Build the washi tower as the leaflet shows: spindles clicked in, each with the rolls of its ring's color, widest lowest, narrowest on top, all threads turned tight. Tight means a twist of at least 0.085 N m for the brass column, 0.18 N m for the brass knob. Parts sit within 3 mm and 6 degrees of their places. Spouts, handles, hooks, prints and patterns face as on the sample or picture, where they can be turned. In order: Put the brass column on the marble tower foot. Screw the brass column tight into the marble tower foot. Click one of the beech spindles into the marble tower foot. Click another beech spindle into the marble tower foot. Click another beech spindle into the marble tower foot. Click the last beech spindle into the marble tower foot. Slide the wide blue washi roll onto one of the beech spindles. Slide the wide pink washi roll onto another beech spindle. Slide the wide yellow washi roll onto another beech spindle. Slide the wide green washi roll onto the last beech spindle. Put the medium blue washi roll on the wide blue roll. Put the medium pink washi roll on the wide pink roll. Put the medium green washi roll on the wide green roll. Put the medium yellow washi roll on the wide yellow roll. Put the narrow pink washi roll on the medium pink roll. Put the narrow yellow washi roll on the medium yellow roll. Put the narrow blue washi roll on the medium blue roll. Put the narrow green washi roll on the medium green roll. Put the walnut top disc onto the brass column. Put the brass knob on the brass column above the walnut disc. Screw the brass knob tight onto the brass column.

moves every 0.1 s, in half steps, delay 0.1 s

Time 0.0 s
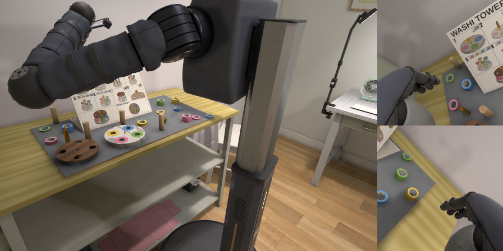C527 R535571577500600500418500558096t515488623i521606624m504606625r487607622l472604602e605567522 L400556463500600500582500442096t515512623i521394624m504394625r487393622l472396602e415542376

hold
B500500494
B500500480
R502500501 B500500461
L502500504 B500500446
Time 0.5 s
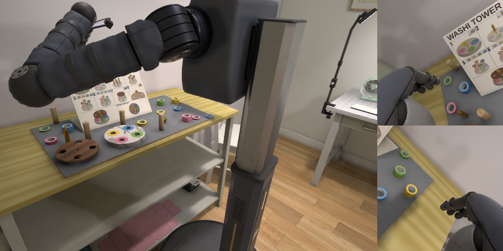C527 R543571576500600500422500562096t515488623i521606624m504606625r487607622l472604602e611567518 L402556470500600500578500438096t515512623i521394624m504394625r487393622l472396602e413542382

R506502501 L504498505 B500500439
B500500440
B500500448
B500500462
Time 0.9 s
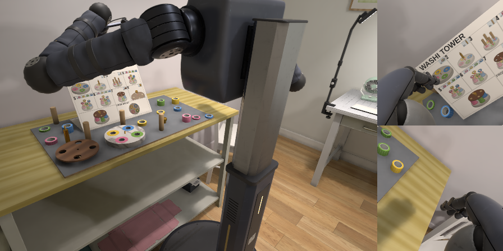C527 R570572573500600500434500575096t515488623i521606624m504606625r487607622l472604602e625567503 L413555494500600500566500425096t515512623i521394624m504394625r487393622l472396602e407542405

R497498498 B500500481
R496498500 L497502498 B506500495
R494498501 L498502496 B518500501
L494502501 B528500502
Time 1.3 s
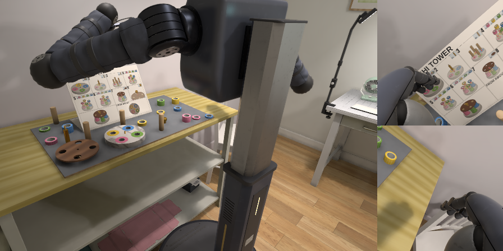C527 R573571574499600501437499577096t515488623i521606624m504606625r487607622l472604602e626567503 L413555499500600500563501423096t515512623i521394624m504394625r487393622l472396602e404542412

B529500501
B518500501
hold
R511494486
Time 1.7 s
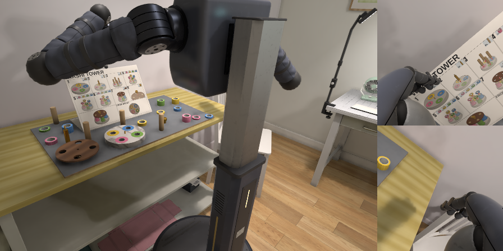C527 R565572583501600499436501577096t515488623i521606624m504606625r487607622l472604602e620567510 L405557508501600499564499423096t515512623i521394624m504394625r487393622l472396602e399542418

hold
hold
hold
hold
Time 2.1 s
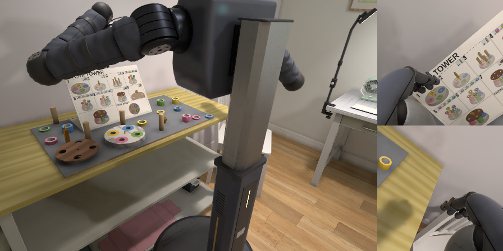C527 R567571581500600500436500577096t515488623i521606624m504606625r487607622l472604602e621567509 L407555506500600500564500423096t515512623i521394624m504394625r487393622l472396602e399542418

hold
hold
hold
hold
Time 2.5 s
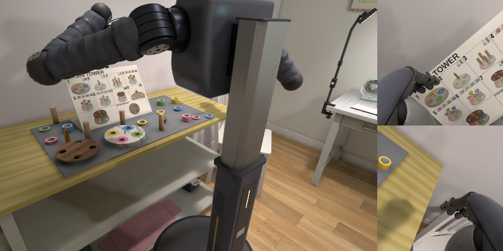C527 R567571580500600500436500577096t515488623i521606624m504606625r487607622l472604602e621567509 L408555505500600500564500423096t515512623i521394624m504394625r487393622l472396602e399542418

hold
Li501500500r500513502l500503502
Li502500500m501500500r500546492l502524507
Li502500500m502500500r502561468l506556494
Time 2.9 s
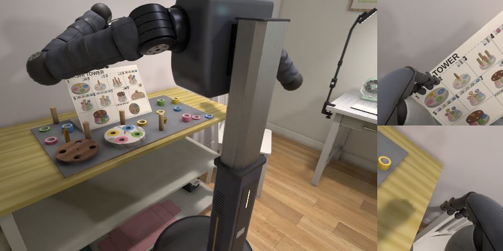C527 R567572581500600500436500577096t515488623i521606624m504606625r487607622l472604602e621567509 L407556506500600500564500423096t515512623i522395624m504394625r487413623l472403606e399542418

Lr503548450l507560465
Lr502520455l504537454
Ll501509465
Lr500500492
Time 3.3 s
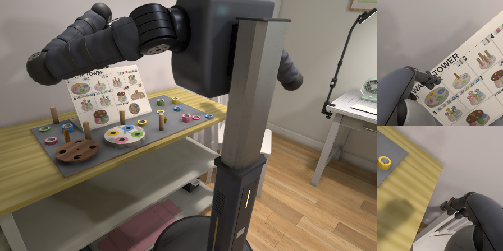C527 R567571581500600500436500577096t515488623i521606624m504606625r487607622l472604602e621567509 L407556506500600500564500423096t515512623i523394624m506394625r490460569l478462565e399542418

Lt500499501i501503501m500502500r500500497l501499495
L494500491500496500500t500490501i501513501m500510500
L486502482500492500500t500488501i500514501m500512500
L475510468500488500500t500485501i500511500m500512500
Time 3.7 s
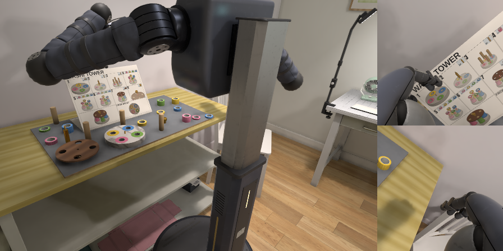C527 R567571581500600500436500577096t515488623i521606624m504606625r487607622l472604602e621567509 L406556504500600500566500425084t515504624i524406626m506403625r490460566l479461560e399542416

L467518458500484500500t500487500i500511500m500512500
L461530452500480500500t500487500i500511500m500512500
L461538450500478500500t500487500i500511500m500512500
L461542450500478500500t500488500i500512500m500512500
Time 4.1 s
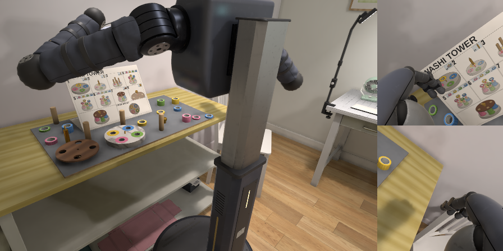C527 R567571581500600500436500577096t515488623i521606624m504606625r487607622l472604602e621567509 L398562494500600500576500435054t515487624i524420626m506417625r490460566l479461560e399542404

L461546452500478500500t500490500i500511500m500512500
L463550453500476500500t500493500i500506500m500505500
L465552455500476500500t500498500i500503500m500505500
L465552457500478500500i500502500m500501500
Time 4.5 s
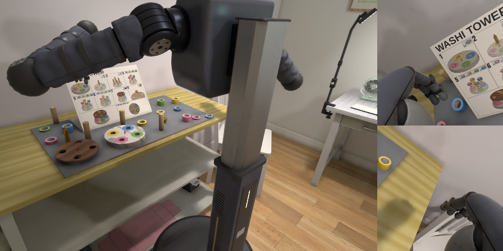C527 R567571581500600500436500577096t515488623i521606624m504606625r487607622l472604602e621567509 L390572484500600500586500449034t515478624i524429626m506428625r490460566l479461560e402542393

L467554458499478502500t500491498i499507499m500506499r500499499l500499499
L469556459499476502500t500499500i500501500m500501500r500499500l500499500
L469560462500476500500t499500500i500498500r500500501
L469560462500478500500t500503501l500500501
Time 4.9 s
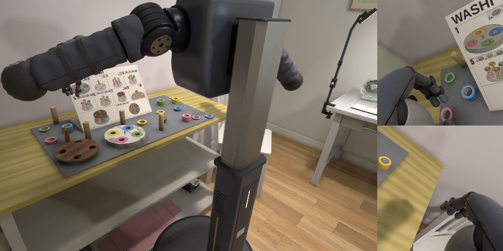C527 R567571581500600500436500577096t515488623i521606624m504606625r487607622l472604602e621567509 L383584476500600500593500464029t515475624i524432625m506431625r490459566l478460559e404542385

L471562463500478500500e508500479
L473564467500476500500e507504488
L474564470500476500500
L480560476500480500500
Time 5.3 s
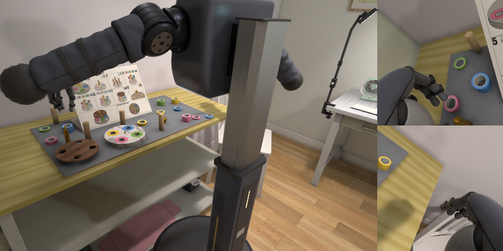C527 R567571581500600500436500577096t515488623i521606624m504606625r487607622l472604602e621567509 L377598468500600500598500481031t515476625i524430626m506430625r490460566l478461560e406543382

L487552483500484500500
L493536489499488502500
L497524493499492502500
L498512499
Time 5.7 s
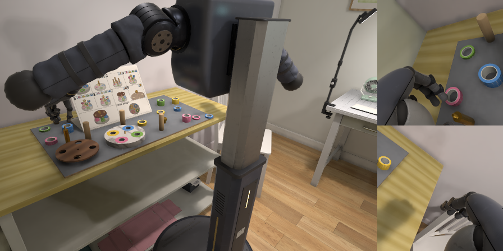C527 R567571581500600500436500577096t515488623i521606624m504606625r487607622l472604602e621567509 L375607465500600500600500490031t515476625i524430626m506430625r490460566l478461560e408547382

hold
hold
L501512498t500497500i500502500m500502500
L501526498t500496500m500501500r500500499
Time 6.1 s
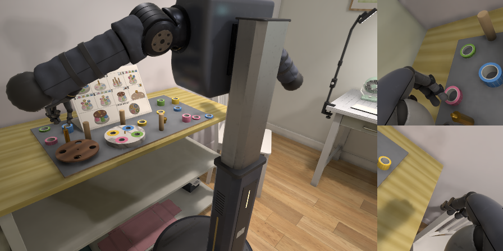C527 R567571581500600500436500577096t515488623i521606624m504606625r487607622l472604602e621567509 L375608465500600500600500491030t515476625i524430626m506430625r490460566l478461560e408548383

L503538499t500492498i500504499m500503499r500500498l501500498
L502542501t500498500i500501500m500501500r500500499l501500500
L500540500t500495499i500503499m500503499r500500499l501500499
L500530500t500502500i500499500m501500500r500500501l500500501
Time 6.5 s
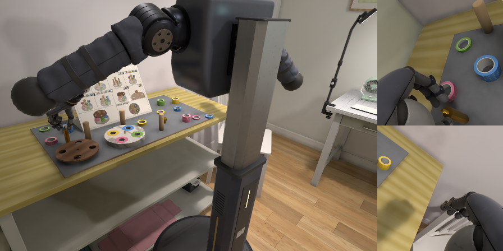C527 R567571581500600500436500577096t515488623i521606624m504606625r487607622l472604602e621567509 L375617465500600500600500490022t515470624i524433625m506433625r490460565l479461559e409551384

L501520498t500497499i500502499m500502499r500500499l500500499
L500510500t500495499i500503500m500503500r500500497l500500497
L500504500t501492498i499504499m500504499
Lt501493498r500500497
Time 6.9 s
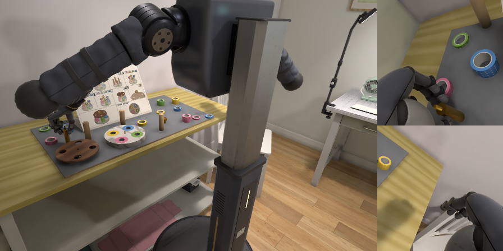C527 R567571581500600500436500577096t515488623i521606624m504606625r487607622l472604602e621567509 L375620465500600500600500490015t515466623i523436625m506436624r490460563l479460557e410553384

Lt501494498i500504499m500503499r500500497l501499498
Lt500495499l501499498
Lr500500497l501499498
Li499505499r500499497l500500498
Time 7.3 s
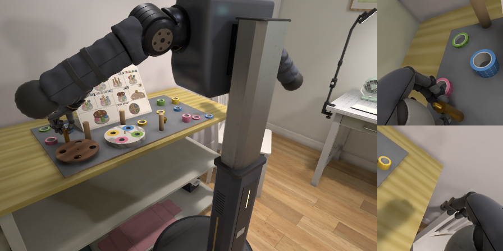C527 R567571581500600500436500577096t515488623i521606624m504606625r487607622l472604602e621567509 L375620465500600500600500490012t515465623i524436624m506438623r490460560l479460554e410553384

Lt501495499m500501500l500500498
Lm500502500r500499498l500500498
Lt502494499l500499498
Li499505499r500499499
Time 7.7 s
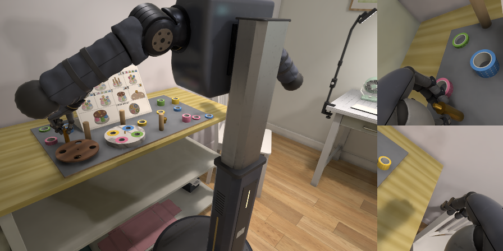C527 R567571581500600500436500577096t515488623i521606624m504606625r487607622l472604602e621567509 L375620465500600500600500490012t515465623i524437625m506439624r490459557l478459552e410553384

Lt502493498
Li499506499m500502499r499499499
Lr499499499
Lt501493498r500499499
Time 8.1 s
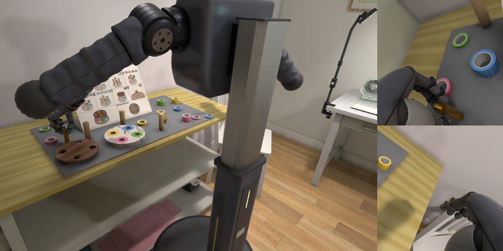C527 R567571581500600500436500577096t515488623i521606624m504606625r487607622l472604602e621567509 L375620465500600500600500490012t515465623i523437625m506439624r490458556l478459551e410553384

hold
L500498500
L500484500t501496499i500505499m500501500
L501464498500502500500
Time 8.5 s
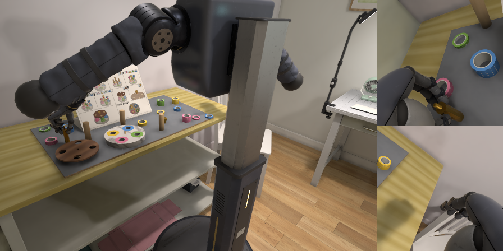C527 R567571581500600500436500577096t515488623i521606624m504606625r487607622l472604602e621567509 L375618465500600500600500490012t515465623i524437625m506439624r490457556l478458551e410552384

L518448490500506500500
L540440478500508500500t502495499
L564446469500508500500t502493498e494448461
L581460468501510498500t502492497i499505498m500502499
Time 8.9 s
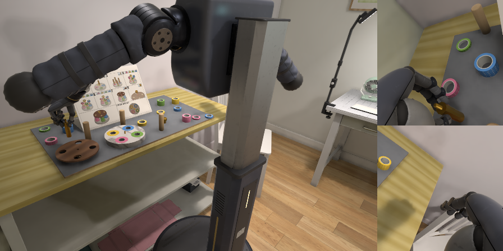C527 R567571581500600500436500577096t515488623i521606624m504606625r487607622l472604602e621567509 L383607461499600500599501486012t515465624i524437625m506439624r490457556l478458551e409544377

L592474477501512498500i498506498
L597484487498510499500t502492498i498507498m500503499
L600492501498510499500
L599498515500510500500
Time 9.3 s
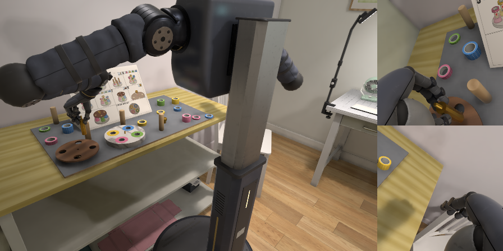C527 R567571581500600500436500577096t515488623i521606624m504606625r487607622l472604602e621567509 L404603458500600500597500478011t516465623i523437625m506440624r490457556l478458551e410542374

L594504530500512500500m500501500
L590506542498512499500
L584508555498510499500e519584571
L576512564501510498500e523578580
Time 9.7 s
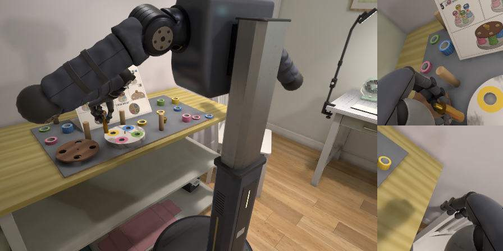C527 R567571581500600500436500577096t515488623i521606624m504606625r487607622l472604602e621567509 L423604467500600500595500470011t516465624i523437625m506440624r490457556l478458551e414559385

L558514562501510498500e526564572
L543512552500508500500e521546560
L526510537500506500500e513528543
L514508523e507516526
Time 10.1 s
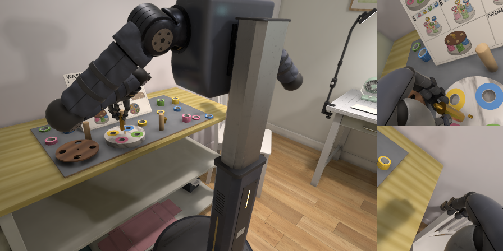C527 R567571581500600500436500577096t515488623i521606624m504606625r487607622l472604602e621567509 L433607478500600500593500464011t516465624i523437625m506440624r490457556l478458551e418570399

L506506509e504506512
hold
hold
L500498500
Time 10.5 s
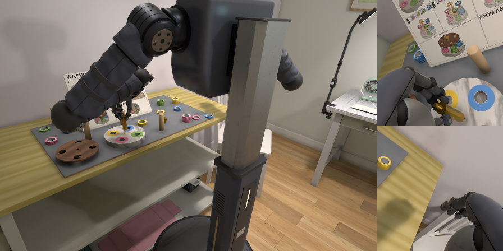C527 R567571581500600500436500577096t515488623i521606624m504606625r487607622l472604602e621567509 L434608479500600500593500464011t516465624i523437625m506440624r490457556l478458551e418570400

hold
L499502497503500502500
L501504494504500505500
L501504494
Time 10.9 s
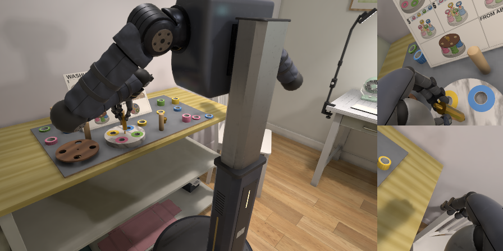C527 R567571581500600500436500577096t515488623i521606624m504606625r487607622l472604602e621567509 L434608479499600502593502464011t516465624i523437625m506440624r490457556l478458551e419570399

L501500498502500501500
hold
hold
L498502499
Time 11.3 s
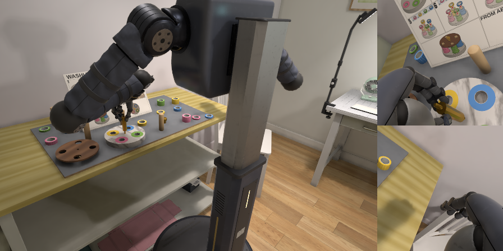C527 R567571581500600500436500577096t515488623i521606624m504606625r487607622l472604602e621567509 L434609479498600502593503464011t516465624i523437625m506440624r490457556l478458551e419570398

L497506501
L497508501
L500508500
L501510498
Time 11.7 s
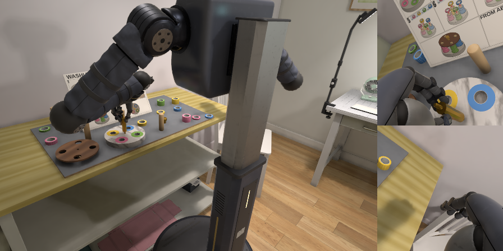C527 R567571581500600500436500577096t515488623i521606624m504606625r487607622l472604602e621567509 L433610479498600502593503464011t516465624i523437625m506440624r490457556l478458551e419570398

L500510500
L500508500
L500506500
hold
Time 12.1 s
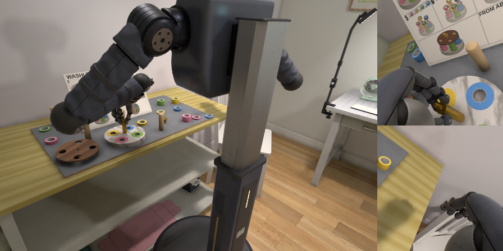C527 R567571581500600500436500577096t515488623i521606624m504606625r487607622l472604602e621567509 L434612479498600502593502464011t516465624i523438625m506440624r490457556l478458551e419571397

Lt501491497
hold
hold
L500500500499524502500
L498500499499552502500
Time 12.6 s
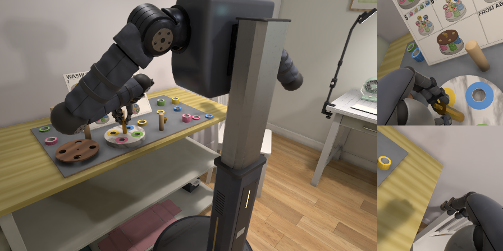C527 R567571581500600500436500577096t515488623i521606624m504606625r487607622l472604602e621567509 L434612479498600502591503458011t515465624i523438625m506440624r490457556l478458551e418569396

L498502499499580502500t501492498i500506499
L498502499497600501500e448400439
L498500499497608501500t501493498i499505498
L501502498497606501500
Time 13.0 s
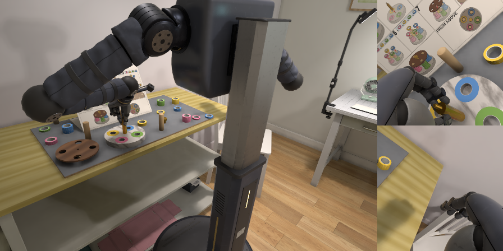C527 R567571581500600500436500577096t515488623i521606624m504606625r487607622l472604602e621567509 L433612479497600501544502410011t515465624i524437626m506440624r490457556l478458551e409551385

L501502498498594499500
L501500498498582499500
L501500498500574500500e477452514
L503500499500570500500e474454526
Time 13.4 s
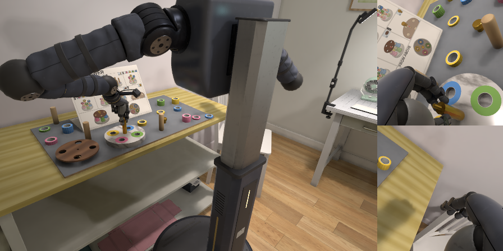C527 R567572581500600500436500577096t515488623i521606624m504606625r487607622l472604602e621567509 L433612479497600502482501402011t515465623i523437625m506439624r490457556l478458551e403538383

L503500499498566499500e475460536
L501502498498564499500e477466540
L501502498497566501500
L502500497499572502500
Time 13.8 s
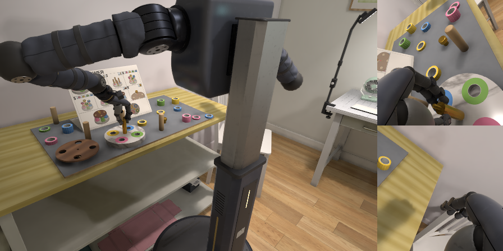C527 R567571581500600500436500577096t515488623i521606624m504606625r487607622l472604602e621567509 L433612479498600502438500421011t515465623i523437625m506439624r490457556l478458551e399531391

L502500497499576502500
L502500497497586501500
L502500497496600502500
L504500498496608502500e494514593
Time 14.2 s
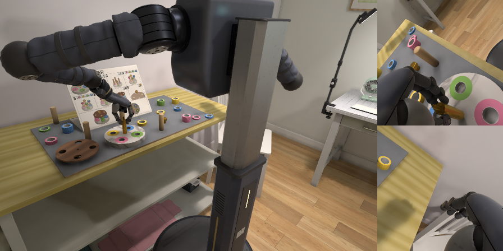C527 R567572581500600500436500577096t515488623i521606624m504606625r487607622l472604602e621567509 L433612480497600503404498474011t514465623i523437625m506439624r490457556l478458551e397534404

L504500498496610502500
L502500497496610502500
L501500494496610502500e508502597
L501500494495610504500
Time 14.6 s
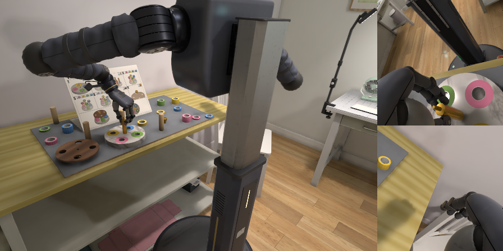C527 R567572581500600500436500577096t515488623i521606624m504606625r487607622l472604602e621567509 L433612480499600503414497551012t514466624i523438625m506440624r490457556l478458551e397536424

L500500496497610505500
L500500496497610505500t504491498e517492574
L500500496497610505500
L499500494497594505500
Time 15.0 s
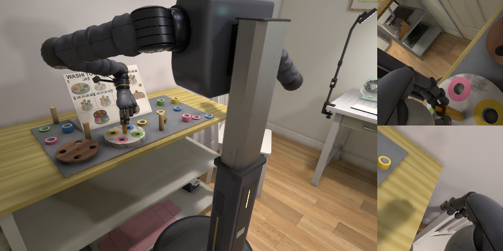C527 R567571581500600500436500577096t515488623i521606624m504606625r487607622l472604602e621567509 L434612480499600503478497598012t515467624i523439625m506441624r490457556l478458551e401534440

L498500496498572503500i500503499m500499500
L498500496499544502500t502491497
hold
hold
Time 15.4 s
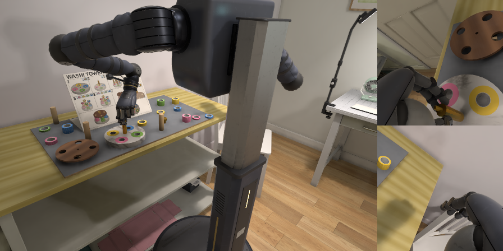C527 R567572581500600500436500577096t515488623i521606624m504606625r487607622l472604602e621567509 L434612480499600502514498599013t516467624i523439625m506440624r490457556l478458551e402533444

Li500502500m500501500
Lt501491498
Lt501496499i500501500
L499502497501500503500t500501500i500500499m500499500
Lt500502500i500498500m500498500
L499502497t500502500i500497500m500497500
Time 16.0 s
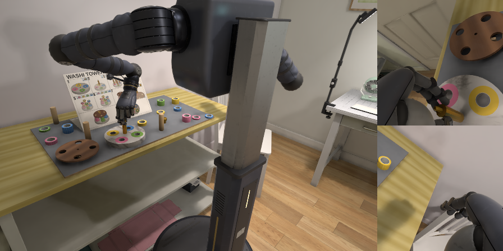C527 R567571581500600500436500577096t515488623i521606624m504606625r487607622l472604602e621567509 L434612479498600502514498599015t515469624i524439624m506440624r490457556l478458551e402533444

L498502499500482500500i500499500
L500502500501456498500e495504485
L500500500501428498500
L498500499504406498500t501499499
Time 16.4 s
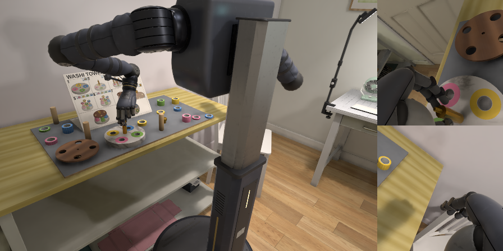C527 R567572581500600500436500577096t515488623i521606624m504606625r487607622l472604602e621567509 L434613479498600502492498600019t515471624i524437625m506438624r490457556l478458551e401534441

L498500499504396498500t501499500e482508437
L498500499502392497500
L500500500502392497500
L500500500504392498500e488500410
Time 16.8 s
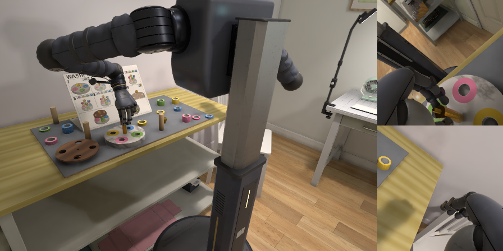C527 R567571581500600500436500577096t515488623i521606624m504606625r487607622l472604602e621567509 L433613479498600502424497566018t516471624i524437624m506438624r490457556l478458551e398536426

L500498500504392498500
L498498499504390498500
L499500497504390498500t500501500i500499501m500499501r500500503l500500502e499484403
L501500498504392498500t499501500i500498501m500498501r500501504l500501503
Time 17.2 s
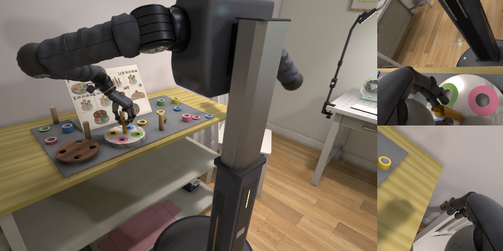C527 R567571581500600500436500577096t515488623i521606624m504606625r487607622l472604602e621567509 L433613479498600501400498490018t516470624i524437625m506437624r490457556l478458551e397534406

L502500501504402498500
L500500500503416499500
L501500498503426499500r500500502l500500502
L503498499504430498500m500499500r500500503
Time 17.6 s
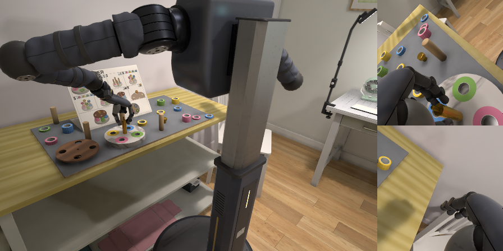C527 R567571581500600500436500577096t515488623i521606624m504606625r487607622l472604602e621567509 L433613479497600501429499429020t515471624i524436625m506436625r490458560l478459554e398531393

L504498500504432498500r500499503e519520455
L503498499501432498500i500499500r500500502l500500502e526540455
L501500498501428498500r500500502e533552459
L500500500503424499500
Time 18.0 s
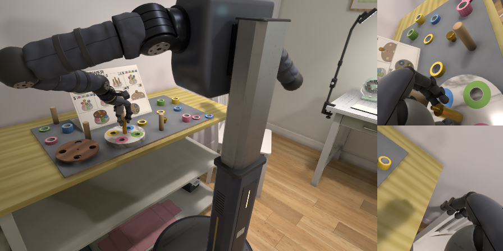C527 R567571581500600500436500577096t515488623i521606624m504606625r487607622l472604602e621567509 L434613479498600501473501404021t515471624i524435625m506435625r490458563l478459556e403538384

L499500502503420499500r500500502l501500501
L498500503503408499500r500502502l501501503
L499500502501396498500r500501501
L499500502501392498500r500501501l500501501
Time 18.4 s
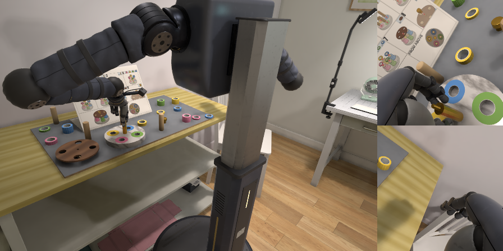C527 R567571581500600500436500577096t515488623i521606624m504606625r487607622l472604602e621567509 L434613479499600502536502407021t515471624i524435625m506435625r490459566l479460559e410552383

L499500502502392501500t500497500i500503500m500502500
L500500500500408500500t500495500i500505500m500505500
L503500499500430500500t500495500i500505500
L503502499498460499500t500495500i500505500m500505500
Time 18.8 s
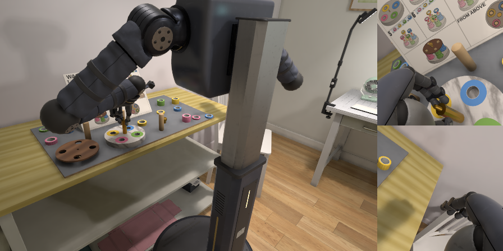C527 R567571581500600500436500577096t515488623i521606624m504606625r487607622l472604602e621567509 L433612479498600503588503453016t515468625i524438626m506438625r490460566l478461559e421571394

L500502500497488501500t501498499i500502499m500500499
L500502500497518501500t501494498i499504498m500501499r500500498l501500499
L500502500499546502500t502492497i499504498m500502498r500500497l501500497
L500500500499574502500
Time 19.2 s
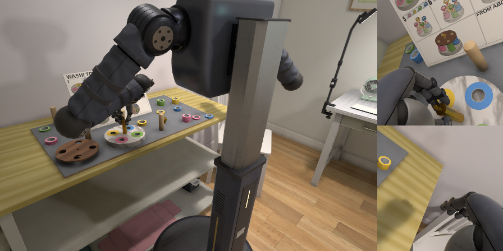C527 R567571581500600500436500577096t515488623i521606624m504606625r487607622l472604602e621567509 L434613479498600502589503454013t515467624i524439625m506440624r490460565l479461559e420569393

L500500500497596501500t501492498i499505499r500500497l501500497e442404442
L500500500497606501500m500502500r500500497
L501500498497608501500l500500498
L501500498499598502500i499506498r500500497l500500498
